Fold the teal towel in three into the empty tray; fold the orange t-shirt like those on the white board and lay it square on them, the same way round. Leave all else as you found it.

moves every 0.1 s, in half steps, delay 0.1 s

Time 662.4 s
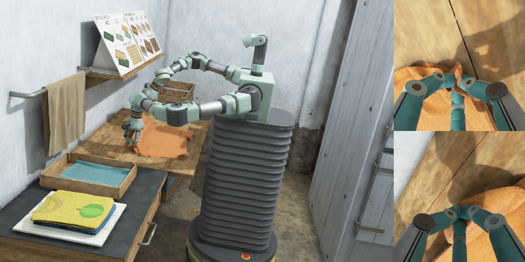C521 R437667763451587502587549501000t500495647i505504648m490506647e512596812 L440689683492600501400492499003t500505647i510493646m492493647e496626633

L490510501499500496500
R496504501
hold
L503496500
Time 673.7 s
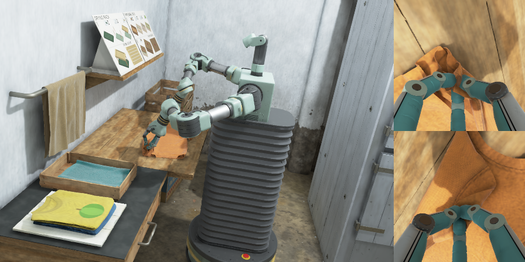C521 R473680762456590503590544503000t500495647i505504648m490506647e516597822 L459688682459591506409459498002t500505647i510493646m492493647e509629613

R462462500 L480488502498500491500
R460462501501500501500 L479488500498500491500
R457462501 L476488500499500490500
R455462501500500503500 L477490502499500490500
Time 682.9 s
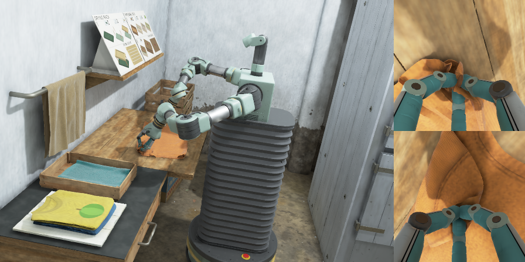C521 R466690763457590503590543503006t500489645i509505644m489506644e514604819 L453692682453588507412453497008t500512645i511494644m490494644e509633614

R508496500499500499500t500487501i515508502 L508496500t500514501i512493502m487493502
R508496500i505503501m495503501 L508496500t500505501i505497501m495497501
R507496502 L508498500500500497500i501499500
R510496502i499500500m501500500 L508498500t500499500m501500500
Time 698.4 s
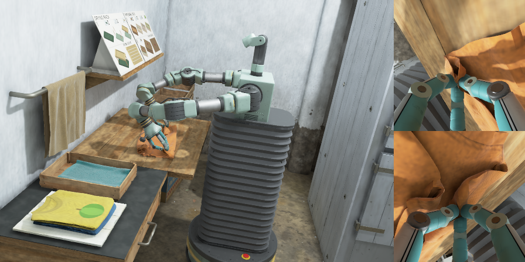C521 R477688763562578491578438504002t500491647i507505648m493505648e504616788 L483690681565576491424565495001t500507647i507494648m493493648e493624639

R507496502
Rt500525484i469481473m529482474 Lt500477484i472518474m529520473
R507496502501500501500t500508493i486491488m512492488 Lt500494493i488509488m512510488
R506496500t500487498i509504497m490504497 L501496501t500514499i510496497m490498497
R504496502t500480500i517509499m482509499 Lt500520500i518491499m482492499
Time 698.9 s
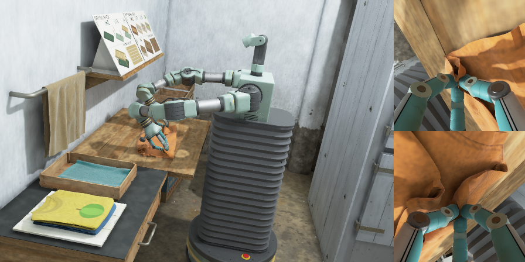C521 R477688763562578491578438504002t500491647i507505648m493506648e504616789 L483690681565576491424565495001t500507646i507495647m493493647e493624639

R501494501t500479501i520511500m480511501 L501494501t500522502i520489502m479490502
Rt500489501i513507501m487507502 L500494500t500512501i513493502m487493502
R503494500500500503500t500497500i505503500m496502500 L499492501t500503500i504498501m495498501
R503492500t500501500 L499492501
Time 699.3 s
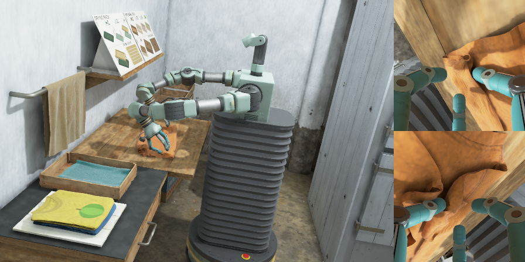C521 R477688763562578492579438504042t500470646i525514646m475514646e504616788 L483690681565576491424565495042t500530647i525486646m475486646e493623639

R501490501m501500500 L499492501500500503500
R501492501 L499492501m501500500
R500492503 L496490501
R500492500500500503500 L496490501500500503500
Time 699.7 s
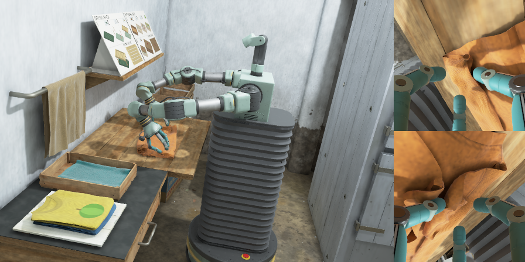C521 R476687763561579492579439504042t500471646i525515646m475515646e504615788 L482689681564576491423564495042t500529646i525486647m475486647e493623639

R499490501 L496490501501500504500
R499488501500500506500 L496490501500500506500
R499486501501500507500 L493488501501500507500
R497486500501500507500 L492486500
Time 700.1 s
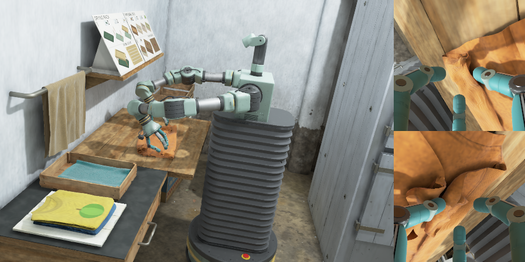C521 R475686763560580492580440504042t500471646i525515646m475515646e504614788 L480687681563578491422562496041t500529646i525486647m475486647e493621639

R496484501501500507500 L490484501501500507500
R493484501501500507500 L490482501501500507500
R493482501500498508500 L493480501500500508500
R493480501499496511500 L496480501501498510500
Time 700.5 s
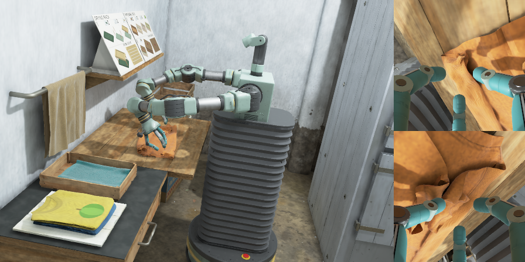C521 R472683763556583492583444504042t500471646i525515646m475515646e504611789 L478685681559581492419559496041t500529646i525486647m475486647e493619638

R494476503499494514500 L497476503499496511500
R493472504499492520500 L497472506501494516500
R493470504499490523500 L498466510498494518500
R491468505498490524500 L499464511498494518500
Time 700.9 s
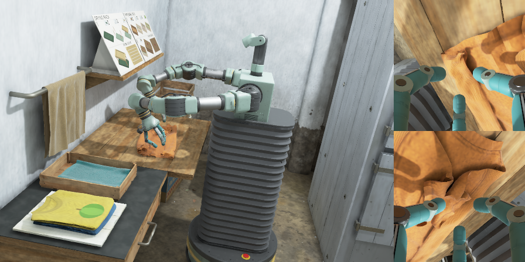C521 R470680763549587494587451506042t500471646i525515646m475515646e504607792 L476682681554584493416553494041t500529646i525486647m475486647e494617636

R491468508498490524500 L499464514498494518500
R490468509498490524500 L501466516499492517500
R487470509498486524500 L503466519498492518500
R488474508496482522500 L503468519499490520500
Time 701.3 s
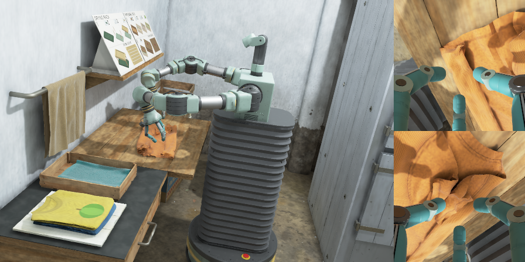C521 R468675764536593496593465513042t500471646i525515646m475515646e507599799 L475676683544590494410543490041t500529646i525486647m475486647e495614633

R487478509496476522500 L505472523498486521500
R487482512498472521500 L507474526498484521500
R484482512499468523500 L509476530498482521500
R484482515499468523500 L510476534499482523500
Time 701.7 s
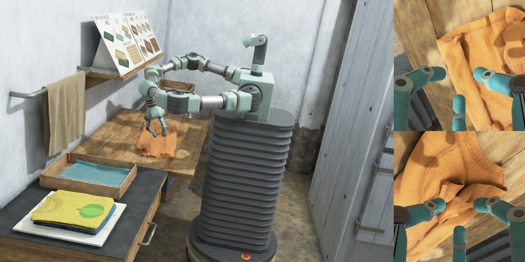C521 R464671766523597498594478526042t500471646i525515646m475515646e509595804 L476671687532594496407531482041t500529646i525486647m475486647e496613631

R484484515498468521500 L511478539500482521500
R484486518498470521500 L511480542499484520500
R484488518498470521500 L511482544499484520500
R484490518499472520500 L512482543499484520500
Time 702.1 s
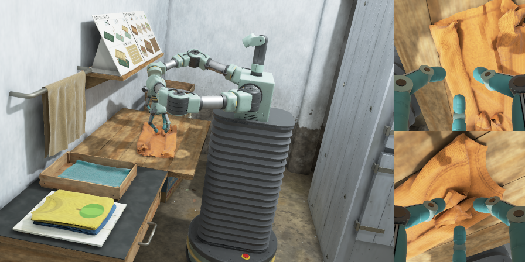C521 R460669769508600500588492547042t500471646i525515646m475515646e511591809 L477667694518598498406517471041t500529646i525486647m475486647e495613632

R487490515498478515500 L511486536499488517500
R492494510500486508500
L504496507500498503500
hold
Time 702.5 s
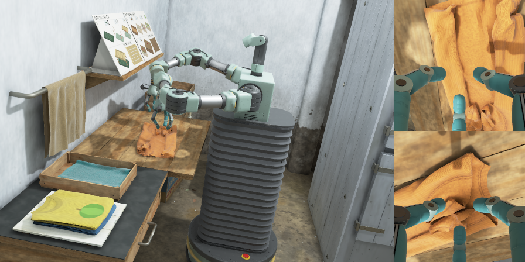C521 R457668771500600500582500557042t500471646i525515646m475515646e513590812 L478666700510600499407509465041t500529646i525486647m475486647e494613634

hold
hold
R503496500
hold
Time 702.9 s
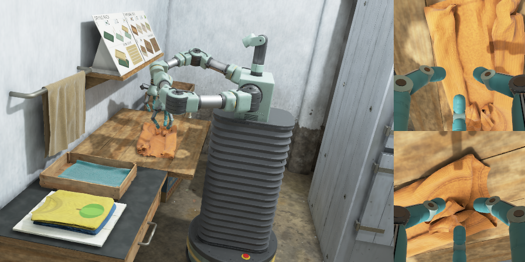C521 R457668771500600500582500558042t500471646i525515646m475515646e513590812 L478666700510600499407509465041t500529646i525486647m475486647e494613634

R500496500
hold
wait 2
R503498500500498503500t500495500i504502500m496502500 L507496510500496503500t500504500i504498500m496498500
R504500502500494503500 L512496522500494503500t500505500i505497500
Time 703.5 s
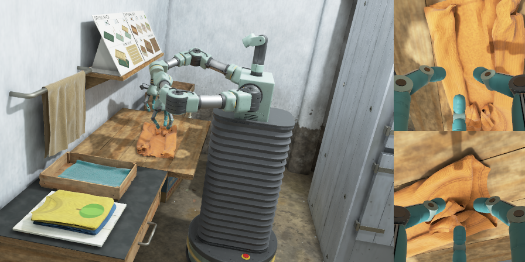C521 R457668771500600500582500558042t500471646i525515646m475515646e512590811 L478666700510600499407509465041t500529646i525486647m475486647e494613634

R503502503500490506500m496502500 L516498532500492506500m496498500
R503502506500488506500 L515498537500490506500i502499500
R503504506500486506500 L518500540500488506500
R503504506500486506500 L519498545500486506500
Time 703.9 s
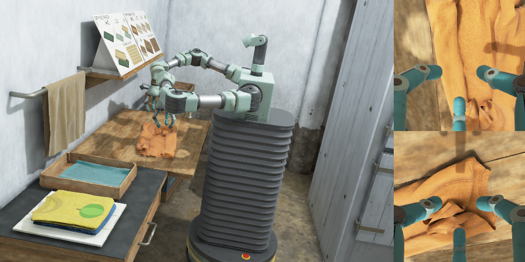C521 R457668772497600500578502562051t500466647i529517646m471517647e513590813 L479666704507600499408506460051t500534646i529483647m471483647e493614637

R503504506501484507500 L522500548500486508500
R501504507501484507500 L522500551501486510500
R501506507502482509500 L522502553501484510500
R500508508501482507500 L522502556500482508500
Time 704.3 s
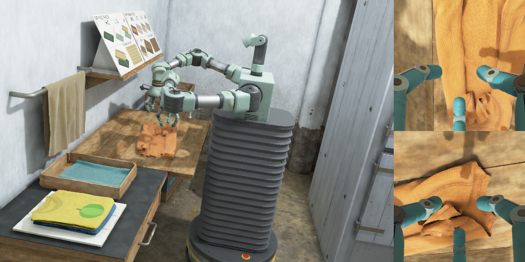C521 R456670773493600500571505570052t500466647i529517646m471517647e514591815 L483666714502600500413501451051t500534646i529483647m471483647e490616646

R500510508501480510500 L521502559500482508500
R499508511501480510500 L521504562501482510500e490520566
R499508511501478510500 L521504565499480511500
R498510510501478510500 L520506566499480511500
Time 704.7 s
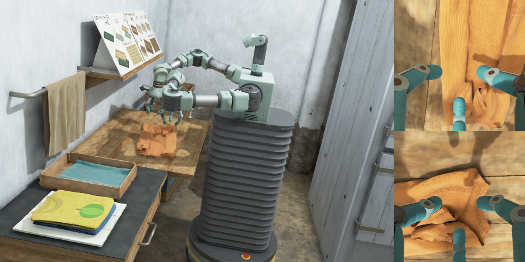C521 R456671774488599500563508577052t500466647i529517646m471517647e515592818 L486667723497600499418497443051t500534646i529483647m471483647e489617654

R498512510501476510500 L518506567499480511500
R498512510501476510500 L517508569501480513500
R498512513502474509500 L514508571501478513500e499494576
R497512511501470507500 L512508573501478510500e502490577
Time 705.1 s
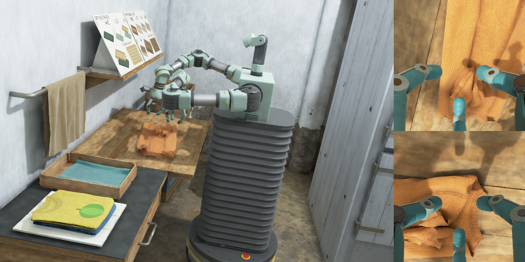C521 R455674777481598498548511587052t500466647i529517646m471517647e517593822 L489669737489599498428491432051t500534646i529483647m471483647e488619671

R494512514503464503500 L509510578501480507500
R491514514504460502500 L509516584501480504500e512502590
R488516516504456499500 L509522590500480503500e516500591
R486516518504456499500 L509524592500480503500
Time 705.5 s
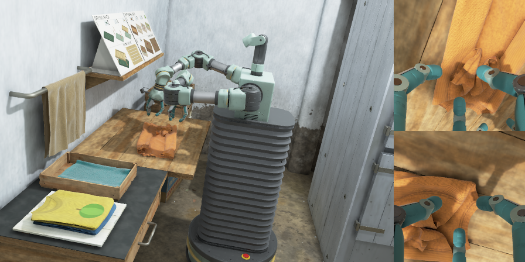C521 R453677779480598495528510596052t500466647i529517646m471517647e517596823 L490672752485599496438488423051t500534646i529483647m471483647e489618687

R485514519504456499500 L507526594500482503500e527498597
R484514518504456499500 L507528594501482504500e532502598
R485518516504456499500 L506530587501482504500e537512594
R485516514504456499500 L505530579501482504500
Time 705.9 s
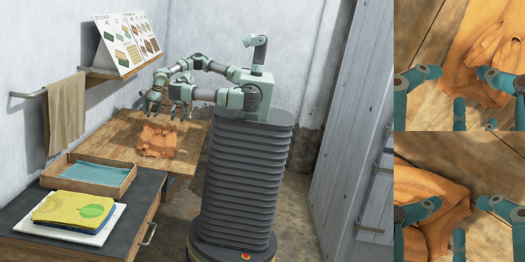C521 R450680783483598493504508600052t500466647i529517646m471517647e517598823 L491676767485599494446486417051t500534646i529483647m471483647e493617701

R487516512506456500500 L505532568501482504500
R488516511504456499500 L506530557501482504500
R491516508504456499500 L505526541501482504500e532510552
R494514505504460499500 L503524527500484503500e525506537
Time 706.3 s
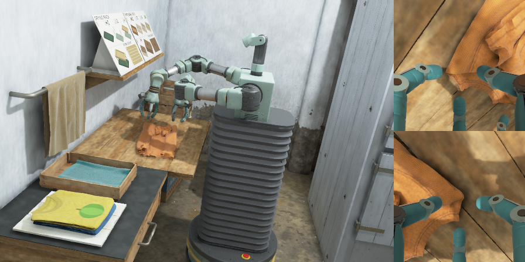C521 R448684786486599491476505597052t500466647i529517646m471517647e515602822 L492682781483598492457485411051t500534646i529483647m471483647e500621715

R497514500504474496500 L502522514500488500500
R499514499502488493500 L501520507500494494500
R499514499500498492500 L501518501502498493500
R500512500500500492500 L500514500502500493500
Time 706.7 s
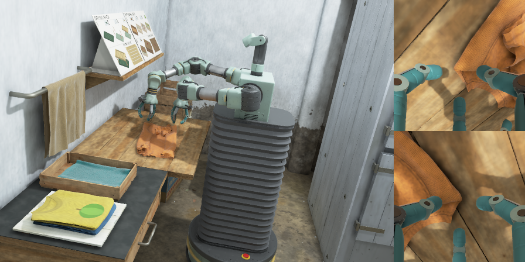C521 R446687786491599490459505591052t500466647i529517646m471517647e513605818 L492687785485598490464485408051t500534646i529483647m471483647e504623721

R500512500500500492500 L500514500502500493500
R500510500500500492500 L501512499500500492500
R500510500500500492500 L503512500
R501510499502500493500 L503510500500502494500
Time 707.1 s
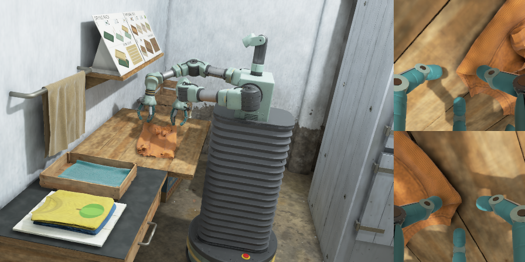C521 R446690787496599490459507591052t500466647i529517646m471517647e511608814 L492690785490599491463487408051t500534646i529483647m471483647e505625721

R501510499502500493500 L501510499500500494500
R503508497500500494500 L500508497500500494500
R500506497500500494500 L500508497500500494500
R501506499500500494500 L501506499500500494500
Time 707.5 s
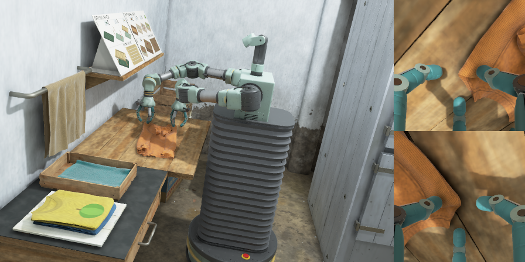C521 R446692787500600491460509591052t500466647i529517646m471517647e510610812 L492692786493599491463489408051t500534646i529483647m471483647e505626722

R503506497 L503506497
R504504499502500496500 L503504497500500497500
R504502499
R503498497
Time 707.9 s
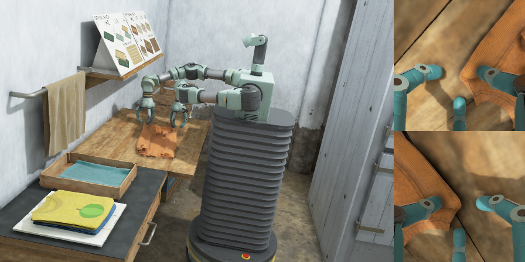C521 R446694787503600491460510591052t500466647i529517646m471517647e509612809 L492694786496599490462490408051t500534646i529483647m471483647e506627722

R503498497500500500500
hold
hold
hold
